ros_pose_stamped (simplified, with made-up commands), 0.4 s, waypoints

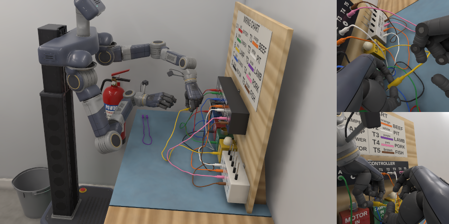R 491 -72 194, 93 3 -37, 29 -67 68, 11, tips 18 29 107, 18 66 108, 6 44 74, -10 40 66, -21 39 60. L 564 -60 160, -2 3 -100, -40 92 3, 0, tips 18 -36 106, 19 -56 107, 7 -45 63, -10 -43 56, -22 -42 51. Base. Camera 486 -1471 786, -2 91 -41, 100 5 7
right_pose: {position: {x: 0.4907, y: -0.0719, z: 0.1941}, orientation: {x: 0.753, y: 0.341, z: 0.519, w: 0.218}}
right_gripper: {position: 0.0110}
right_thumb: {thumb_x: 0.0175, thumb_y: 0.0289, thumb_z: 0.1067}
right_index: {index_x: 0.0178, index_y: 0.0659, index_z: 0.1081}
right_middle: {middle_x: 0.0058, middle_y: 0.0438, middle_z: 0.0744}
right_ring: {ring_x: -0.0098, ring_y: 0.0403, ring_z: 0.0659}
right_little: {little_x: -0.0208, little_y: 0.0391, little_z: 0.0599}
left_pose: {position: {x: 0.5640, y: -0.0604, z: 0.1604}, orientation: {x: 0.202, y: -0.979, z: -0.015, w: 0.005}}
left_gripper: {position: 0.0000}
left_thumb: {thumb_x: 0.0181, thumb_y: -0.0358, thumb_z: 0.1058}
left_index: {index_x: 0.0189, index_y: -0.0561, index_z: 0.1071}
left_middle: {middle_x: 0.0065, middle_y: -0.0447, middle_z: 0.0627}
left_ring: {ring_x: -0.0104, ring_y: -0.0428, ring_z: 0.0559}
left_little: {little_x: -0.0219, little_y: -0.0418, little_z: 0.0507}
base: {forward: 0.0000, left: 0.0000, turn_left: 0.000}

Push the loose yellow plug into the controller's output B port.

right_pose: {position: {x: 0.5438, y: -0.0791, z: 0.1660}, orientation: {x: 0.707, y: 0.375, z: 0.583, w: 0.142}}
right_gripper: {position: 0.0107}
right_thumb: {thumb_x: 0.0176, thumb_y: 0.0287, thumb_z: 0.1067}
right_middle: {middle_x: 0.0057, middle_y: 0.0440, middle_z: 0.0750}
right_ring: {ring_x: -0.0099, ring_y: 0.0402, ring_z: 0.0659}
right_little: {little_x: -0.0206, little_y: 0.0391, little_z: 0.0599}
left_pose: {position: {x: 0.5645, y: -0.0601, z: 0.1601}, orientation: {x: 0.202, y: -0.979, z: -0.015, w: 0.006}}
left_thumb: {thumb_x: 0.0199, thumb_y: -0.0497, thumb_z: 0.0981}
left_index: {index_x: 0.0219, index_y: -0.0413, index_z: 0.0972}
left_middle: {middle_x: 0.0066, middle_y: -0.0447, middle_z: 0.0626}
left_ring: {ring_x: -0.0106, ring_y: -0.0431, ring_z: 0.0557}
left_little: {little_x: -0.0215, little_y: -0.0418, little_z: 0.0506}
